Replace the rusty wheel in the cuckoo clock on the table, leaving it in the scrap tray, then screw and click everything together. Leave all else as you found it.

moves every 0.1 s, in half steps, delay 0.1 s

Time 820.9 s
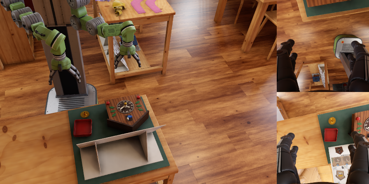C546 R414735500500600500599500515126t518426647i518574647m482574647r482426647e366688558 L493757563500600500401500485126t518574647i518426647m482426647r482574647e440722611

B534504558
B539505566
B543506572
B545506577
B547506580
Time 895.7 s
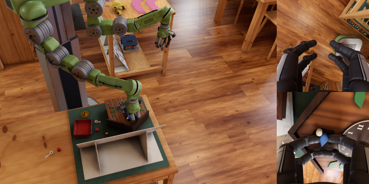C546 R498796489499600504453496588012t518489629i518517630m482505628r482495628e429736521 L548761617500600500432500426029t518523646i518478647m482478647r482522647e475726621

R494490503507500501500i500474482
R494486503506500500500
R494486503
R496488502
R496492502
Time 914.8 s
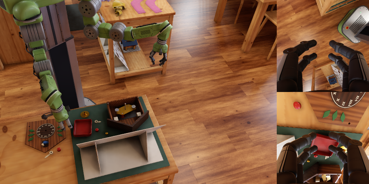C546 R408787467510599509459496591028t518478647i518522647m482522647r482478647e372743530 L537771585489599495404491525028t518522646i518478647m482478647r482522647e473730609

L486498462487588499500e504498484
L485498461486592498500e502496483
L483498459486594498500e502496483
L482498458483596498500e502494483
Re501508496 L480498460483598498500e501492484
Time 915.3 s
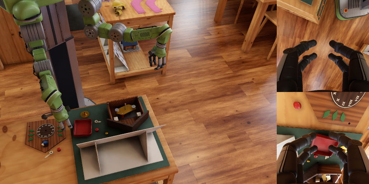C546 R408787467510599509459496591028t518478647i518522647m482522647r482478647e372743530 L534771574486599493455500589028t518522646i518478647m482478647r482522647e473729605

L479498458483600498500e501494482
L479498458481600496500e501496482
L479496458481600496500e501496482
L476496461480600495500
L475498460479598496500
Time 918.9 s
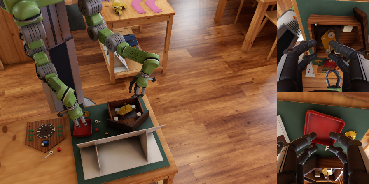C546 R432794479519598510462498592028t518478647i518522647m482522647r482478647e375753533 L499781515464593490529501404028t518522646i518478647m482478647r482522647e470731578

R595498554 L481550468
R594476555 L491544489497498500500
R591462552500500500500 L496532499
R591460552500500497500 L499516501
R592468551503502491500
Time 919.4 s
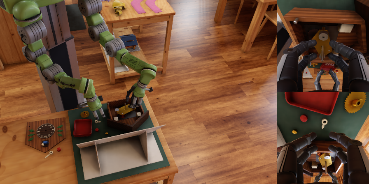C546 R456789493519598509462499593028t518478647i518522647m482522647r482478647e385753532 L496791510463592489530500404028t518522646i518478647m482478647r482522647e469737576

R592482548505508483500e534502499
R588492544505512477500
R575502540505512477500
R559506531504508479500 L499498501
R533516517502506486500
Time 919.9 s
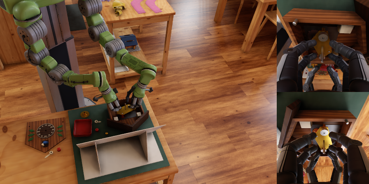C546 R476788504533594511469500595028t518478647i518522647m482522647r482478647e391754532 L496791510463592489530500405028t518522646i518478647m482478647r482522647e469737576

R510522504
R500516500
R497506500
hold
hold
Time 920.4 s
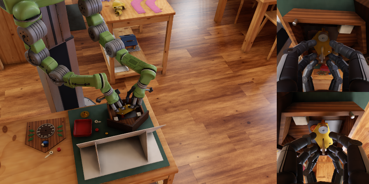C546 R479791505537592511471500596028t518478647i518522647m482522647r482478647e391757533 L496791510463592489530500405028t518522646i518478647m482478647r482522647e469737576

hold
R497508503 L500508503500502500500
R497518503 L501518501500504500500
R497520503 L501520501
R500512500 L497512503
R511506491 L486506512
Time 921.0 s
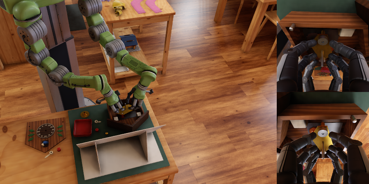C546 R479795505537592511471500596028t518478647i518522647m482522647r482478647e390758534 L497795510462592489528500404028t518522646i518478647m482478647r482522647e470738576

R518500484 L478500520
R507498484 L489498520
R488498489i500496499 L506500514
R480500492i500493498 L516502509t500494499
R477500492500500500500i500490497 L520502511t501492499
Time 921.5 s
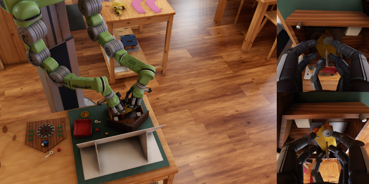C546 R479795502537592511471500596036t518478647i518530648m482522647r482478647e391758533 L496794513463592489528499404034t518528648i518478647m482478647r482522647e468739578

R477498492i500488497 L523502511t501491498
R479498496i500487497 L521504506t501490498
R481498520i500488497 L518504481t500491498
R483498544 L514500459
R496500540i500499500 L500496465t500501500
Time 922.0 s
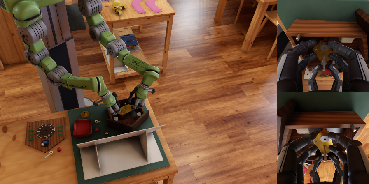C546 R474795505537592511471500596023t518478647i518517645m482522647r482478647e386759535 L501795510462592490528501404024t519517646i518478647m482478647r482522647e473736574

R509500520i500505502 L485496483t500504501
R517498508 L479498494t500505501i500501500
R522498509 L477498495
R522500512i500502500 L476500494i500506499
R522502509t499506499 L476500496i500509498
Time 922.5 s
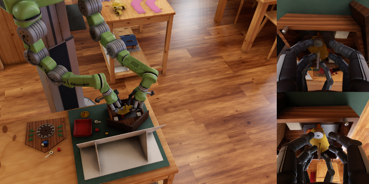C546 R478794508537592510471501596033t519473648i518521647m482522647r482478647e389759535 L498795507463592490528501404036t519522647i518470648m482478647r482522647e471736573

R518504484t499508498 L477498519i500511498
R514502461t499509498 L481498543i500512497
R500498465t500505499 L496498540
R487498482t500499500 L509498522i500499500
R478500491i500494499 L519500512t500495499i500497501
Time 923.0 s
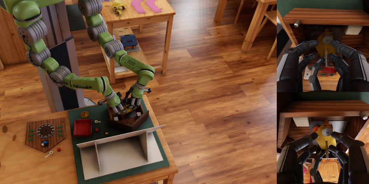C546 R480795503537592512471499596032t518481646i518529648m482522647r482478647e392758532 L495794513463592489528499404031t518528648i518482645m482478647r482522647e467740578

R477500492t500497501i500491499 L523502511t501492498
R477500492i500489498 L523502511t501490498i500498501
R479500496i500488497 L520502505t501490498
R481498520i500488497 L516500483t500491498
R483496544 L513498460t500494498
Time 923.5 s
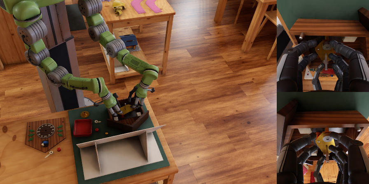C546 R476795501537592511471500596028t518478647i518521646m482522647r482478647e389759533 L500795514463592489528500404026t519520646i518478647m482478647r482522647e470739578

R496498540i500500501 L500496465t500501500
R509500520i500504501 L487498482t500504501
R519500509i500505501 L479498494
R520500511t500502499 L474500495
R522500512t500505499 L473500494i500506499
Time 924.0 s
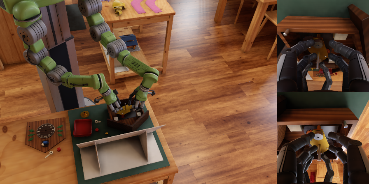C546 R477794508537592510472501596033t519472648i518521646m482522647r482478647e388759536 L499795508463592490528501404034t519521646i518471648m482478647r482522647e472736573

R520502508t500507498 L474500498i500509498
R518502484t499509498 L478498520i500511498
R514502461t499509498 L483498544i500512498
R502498463 L496498540i500507499
R487498482t500499500 L511498521i500499500
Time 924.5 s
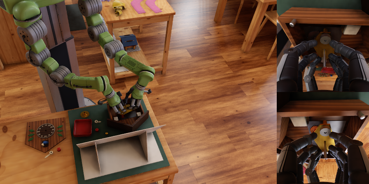C546 R481795503537592512471499596031t518481646i518527648m482522647r482478647e393758532 L494794512463592489528499404029t518527648i518482646m482478647r482522647e467741578

R478498491t500497501i500494499 L519500512
R477500492i500491498 L520502511t500492498
R477500492i500489498 L520502511t500491498
R477500498i500488498 L520502508t500490498
R481498520i500488498 L518500484t500490498
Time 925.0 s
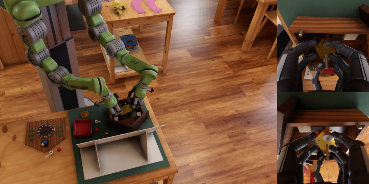C546 R476795501537592511471500596029t518478647i518523647m482522647r482478647e389759533 L499795514463592489528500404029t518523647i518479646m482478647r482522647e470739578

R484498543i500492498 L514498459t500493498i500499500
R497498538i500501500 L500496462t500501500
R509500520i500504501 L487498482t500504501
R517500511i500505501 L477500495
R522500512 L474500495t500503501i500503500
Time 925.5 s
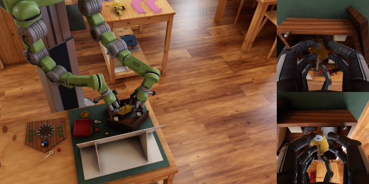C546 R476795507537592510472501596030t519474647i518520646m482522647r482478647e387760536 L500795508463592490528501404031t518521646i518473647m482478647r482522647e472736573

R522500512 L473500494i500506500
R519502509t500507498 L476500496t500501500i500509499
R507498493t500509498 L489496512i500512499
R494496480t500510498 L502492524i500512498
R491494483t500508498 L505492521i500511498
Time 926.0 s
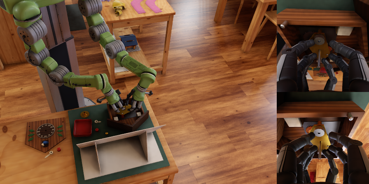C546 R479794507537592511471500596029t518477647i518522647m482522647r482478647e390759535 L496795508463592489528500404031t518522647i518476648m482478647r482522647e470738574

R496496493
hold
Rt500498501 Li500502499
R501500499t500496501 L497500503i500500499
R511502491 L486502512i500499499
R518504484 L478504520i500498500
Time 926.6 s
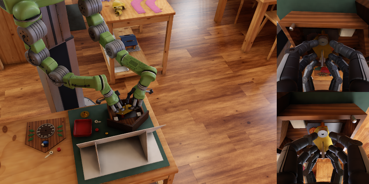C546 R479794505537592511471500596026t518480646i518522647m482522647r482478647e391758533 L497794511463592489528500404023t518522647i518483645m482478647r482522647e469739577

R507502484 L489502517i500496501
R488500489 L506504514i500496501
R478500491i500493499 L517504511t501494499
R477502492i500491498 L522504509
R477500492i500489498 L522504509t501491498
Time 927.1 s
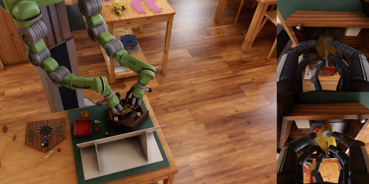C546 R478795502537592512472499596035t518478646i518529648m482522647r482478647e391758532 L497794513463592489527499404033t518528648i518479646m482478647r482522647e469740578

R479498496i500488497 L521502506t501490498
R481498520i500488497 L518500484
R483498544i500491498 L513498460t500494499
R496498540i500499500 L499496463t500502501
R509498520i500504501 L487498482t499504501
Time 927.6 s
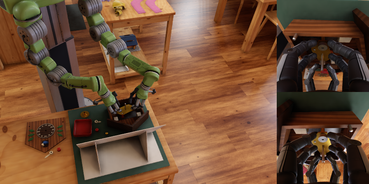C546 R474795507537592511471500596022t518478646i518516645m482522647r482478647e386760536 L501795509462592490528501404023t519517646i518478646m482478647r482522647e473735573

R517500511i500506501 L479500494
R520500511 L474500495
R522500512 L473498494t500501500i500506500
R521502506t499507499i500501501 L474500498i500510499
R521502484t499509499 L479498519i500512499
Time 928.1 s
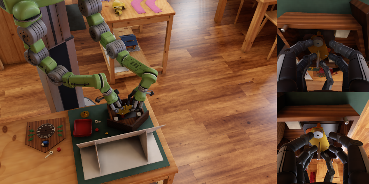C546 R479794508537592510471501596034t519472648i518522646m482522647r482478647e390759535 L497795507463592490528501404035t518522647i518470648m482478647r482522647e470738573

R514502461t499509499 L484498543i500512498
R500498465t500505499 L496498540499500501500
R487498482t500499500 L509498522i500499500
R478500491t501497500i500494498 L519500512
R476500491i500491498 L522502509t501492498i500496501
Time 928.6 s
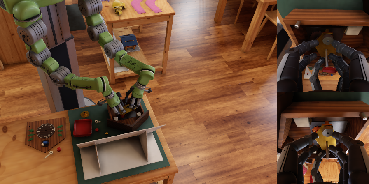C546 R480795503537592512471499596032t518481646i518529648m482522647r482478647e392758532 L495794513462592488528499404030t518528648i518482646m482478647r482522647e468741578

R477500492i500489497 L520502511t501490498
R480498498i500488497 L519500507t501490497
R479498522i500488497 L519498482t500491498i500499500
R481498543i500490497 L514498459t500493498
R494500538i500499500 L500498465t500501501
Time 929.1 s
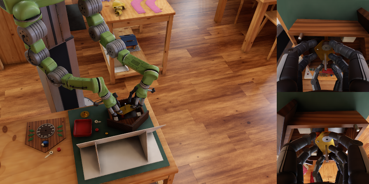C546 R475795504537592511471500596025t519478646i518518645m482522647r482478647e386760535 L501795511462592489528500404024t519518646i518478647m482478647r482522647e473736574

R511498521i500504501 L485498483t500504501
R519498509i500505502 L479498494
R522498509t499501500i500504501 L474498495i500503499
R523500511 L473498494i500506499
R520500508t498507499 L474500498i500510498
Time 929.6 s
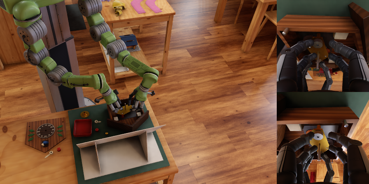C546 R477795508537592510472501596034t519472648i518521646m482522647r482478647e389759535 L498795507462592489528500404035t519521646i518470648m482478647r482522647e471737573

R518500484t499509498 L478498520i500512498
R514500461t499509498 L481498543i500513497
R502496463 L496498540i500507498
R487498482t500499500 L511498521i500499500
R478500491i500494499 L519500512t500495499i500496501
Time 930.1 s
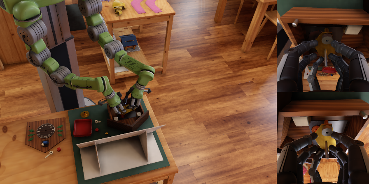C546 R481795503537592512471499596032t518481646i518529648m482522647r482478647e392758532 L494795513462592488528499404029t518528648i518482645m482478647r482522647e468741578

R477500492t501497501i500491498 L522500509t500492498
R477500492i500489498 L523500511t500491498
R477498498i500487498 L520500508t500490498
R479498522i500487497 L516500483t500491498
R483498544 L511498459t500494498
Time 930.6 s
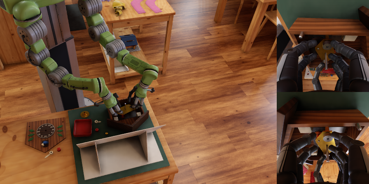C546 R475795501537592511471500596028t519478647i518521647m482522647r482478647e388759534 L500795514462592489528500404026t518521646i518479646m482478647r482522647e472738577

R496500540i500501500 L502496463t500501500
R509500520i500505501 L487498482t500504501
R519498509 L479500494
R522498509 L474500495
R523500511t499504499 L473498494i500507500
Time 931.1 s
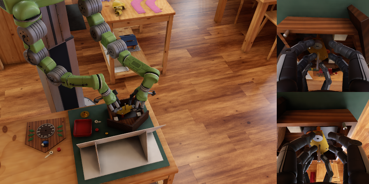C546 R476795508537592510472501596032t520473648i518521646m482522647r482478647e388760536 L499795508463592490528500404034t518521646i518471647m482478647r482522647e472737573

R521500506t498508498 L474498498i500510499
R518500484t498509498e513500495 L478498520i500512498e484510520
R514500461t499509498 L481498543i500513497
R500498465 L496498540i500507498
R487498482t501499500 L509500522i500499500
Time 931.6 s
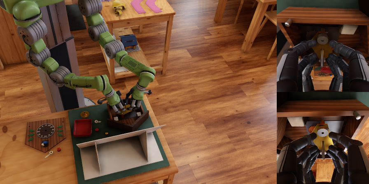C546 R481795504537592511471500596027t518480646i518522646m482522647r482478647e392759533 L494795511463592489528500404026t518522647i518480646m482478647r482522647e468740577

R478498491i500494499 L519502512i500496501
R478500491t501497501i500491499 L522502509t501492498
R477500492i500490498 L522502509t501491498
R481498496i500488498 L517500508t501490498
R499494513i500488497e497492506 L498496490t500491498e508498497
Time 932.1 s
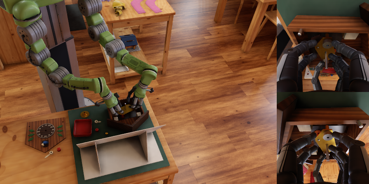C546 R476795501537592512471500596033t519478647i518527648m482522647r482478647e389759533 L499795514462592489528500404031t519525647i518479646m482478647r482522647e470739578

R515492528i500490498e506490508 L479494475t500493498
R515494525i500492498 L478494477
R507496510 Lt500498499
Ri500497499 Lt499500500
Ri500499500 L499498501t500502501
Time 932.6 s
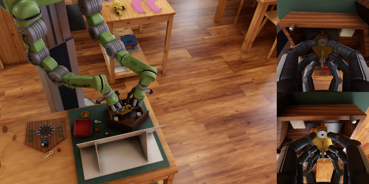C546 R478794505537592511471500596024t519478647i518517646m482522647r482478647e390758534 L497794510462592489528500404023t519517645i518478646m482478647r482522647e470739576

R500498500i500500499 L497498503
R511500491i500501500 L486500512t500503501
R519504482i500501500 L478502520t500503501
R508504483i500500501 L491502519t500502500
R490504488i500497500 L507504513
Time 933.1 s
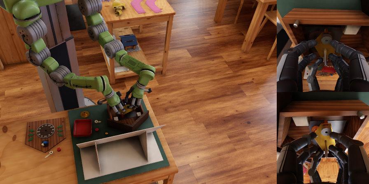C546 R481794503537592512471499596032t519478647i518526647m482522647r482478647e393757532 L494794513463592488528499404032t518526648i518478646m482478647r482522647e467741578

R480504492i500494499 L517506508t500495499
R477506492i500492499 L522504509t500493499
R477506492i500490498 L520504511t500492498
R476506496i500490498 L520502505t501491498
R478504520i500489498 L518502481t501491498
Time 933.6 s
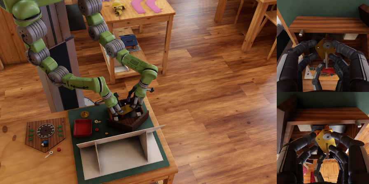C546 R476794501537592512471499596031t519478647i518524647m482522647r482478647e389758533 L499795514462592489528500404029t518524647i518478646m482478647r482522647e471739578

R481500543i500491498 L514498459t500493498
R496498540i500499500 L502496463t500501500
R509498522i500504501 L485496483t500503501
R517498511i500505501 L477498495t500504501
R522498509 L473498494
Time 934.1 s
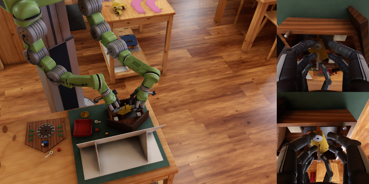C546 R476795507537592510472501596030t520474648i518520646m482522647r482478647e387759536 L500795508463592490528500404032t519521646i518473647m482478647r482522647e472736573

R523500511t498505499 L474498492i500506500
R521502506t498507498 L476500496i500510499
R518500484t498509498 L478498520i500512498
R513500463t499509498 L481496543i500513497
R500498465t500504499 L496498540i500507498
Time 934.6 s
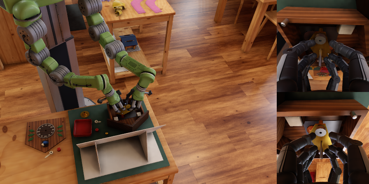C546 R481795504537592511471500596027t517480646i518522646m482522647r482478647e392758533 L494795511463592489528500404026t519522646i518480646m482478647r482522647e468740577

R487498482t501499500 L511498521500500500500i500499500
R478500491t501497501 L520500511i500496501
R476500491i500491499 L523500511t501492499
R477500492i500489498 L523500511t501491499
R480498498i500488498 L520500505t500490498
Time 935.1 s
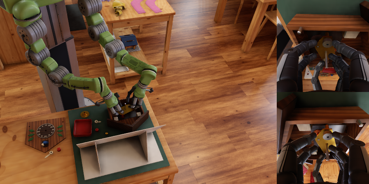C546 R477795501537592512471499596034t518478647i518528648m482522647r482478647e390758533 L498795514462592489528500404032t519526648i518479647m482478647r482522647e470740578

R479498522i500488497 L518500481t500491498
R481498543 L513498460t500494498
R494500538i500499500 L500496465t500501500
R511500521i500504501 L487498482t500504501
R519498509i500505501 L479498494
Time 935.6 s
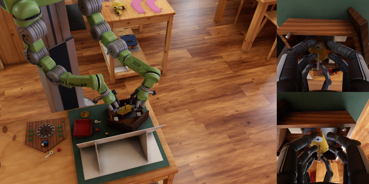C546 R475795507537592511472500596026t519477647i518518646m482522647r482478647e387760536 L501795508463592490528500404029t519519646i518475647m482478647r482522647e473736573

R522498509 L474500495
R523500511t499504499 L474498492i500507499
R523500508t499507498 L474500498i500510498
R519500485t499509498 L478498520i500512498
R514500461t499509498 L481496543i500513498
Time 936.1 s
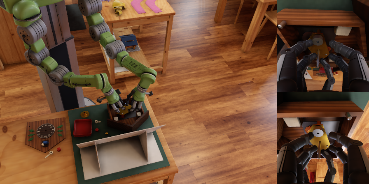C546 R480795507537592511471500596029t518477647i518522646m482522647r482478647e391758534 L495795508463592489528500404030t519522647i518476647m482478647r482522647e469739575

R499498463t500504499 L496498540i500507499
R487498482t500499500 L511498521i500499500
R478500491i500494499 L519500512
R477500492t500498501i500491499 L522500509t500492498i500496501
R477500492i500489498 L522500509t500491498
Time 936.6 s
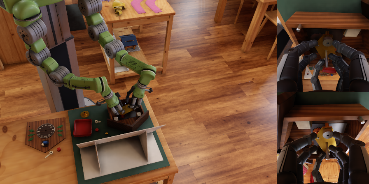C546 R478795502537592512471499596035t518479646i518529648m482522647r482478647e391758532 L497794513462592489528500404033t518528648i518479646m482478647r482522647e469740578

R479498496i500488497 L520500505t500490497
R478498520i500488497 L518500484t501491497
R483496544i500490498 L513498460t501494498
R496500540i500499500 L500496465t500501501
R509500520i500504501 L487498482t500504502
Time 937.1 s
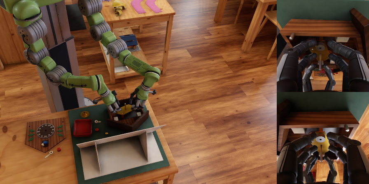C546 R474795507537592511471500596023t518478647i518516645m482522647r482478647e386760536 L501795508462592489528500404025t519518645i518477647m482478647r482522647e473736573

R519500509 L479500494
R523500511i500504501 L474498495i500503499
R522500512 L473498494i500507499
R520500508t499507498 L474500498i500510498
R518500484t500509497 L478498520i500512498
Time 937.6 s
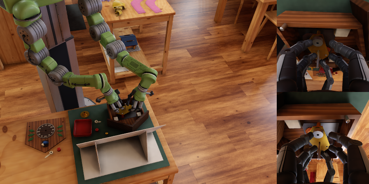C546 R479795508537592511471500596033t518473648i518521647m482522647r482478647e390759535 L496795507463592489528500404035t519522647i518471648m482478647r482522647e470738573

R514500461t500509497 L481498543i500513497
R500498465t500504499 L496498540i500507498
R487498482t500499501 L511498521i500499500
R478498491t500497501i500494499 L520500511t500495498i500496501
R478500491i500491498 L522500509t500492498
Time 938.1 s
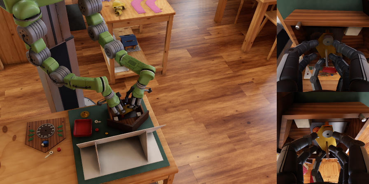C546 R479795502537592512471499596034t518479646i518530648m482522647r482478647e391758532 L496794513462592489528499404032t518528648i518480646m482478647r482522647e468741578

R477500492i500489498 L520500511t500491498
R481498496i500488497 L517500508t500491498
R499494513i500488497e497502500 L500496492t500491497e504486490
R516492529i500490497 L479494475
R518492525 L478492477
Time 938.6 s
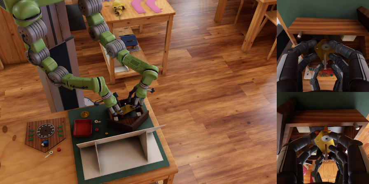C546 R477795503537592511471500596028t518478646i518521646m482522647r482478647e389759533 L499794512463592489528500404026t519520646i518478646m482478647r482522647e470739577

hold
hold
Ri500499500 Lt500503502
R500500500i500500501 L497500503t500504502
R510502490i500501501 L488502513
R516504483i500502501 L479502522
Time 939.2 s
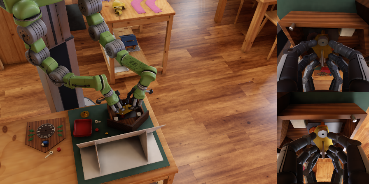C546 R479794505537592512471500596026t518478646i518520646m482522647r482478647e391758533 L496794511463592489528500404027t518522647i518478646m482478647r482522647e469739577

R508502483 L489502520
R491502489 L507502513
R481504491 L517502511t500493498
R478504491i500491498 L520502511t501491498
R477502492i500489498 L520504511t501490497
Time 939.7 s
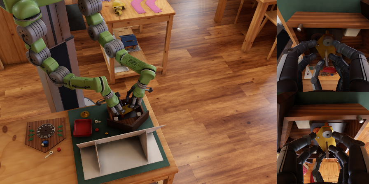C546 R479794502537592512471499596035t518478646i518529648m482522647r482478647e392758532 L497794513463592488528499404034t518529648i518478646m482478647r482522647e468740578

R477500498i500488497 L520502505t501489497
R479498519i500488497 L519500482t500490497
R483498542i500490498 L514498459t500493498
R496498540i500500501 L500496465t500501501
R511498521i500505501 L487498482t500504502
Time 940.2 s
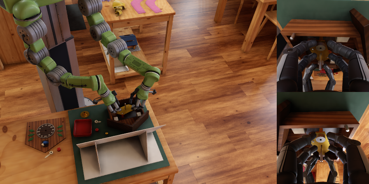C546 R474795507537592511471500596022t518478646i518516645m482522647r482478647e386760536 L501794508462592489528500404023t519517645i518478646m482478647r482522647e473735573

R519498509i500506501 L479498494t500505502
R522498509 L474498495
R522500512t499505500 L473498494i500505500
R519500509t499507499 L477498495i500509499
R505498494t499509498 L489496509i500511499
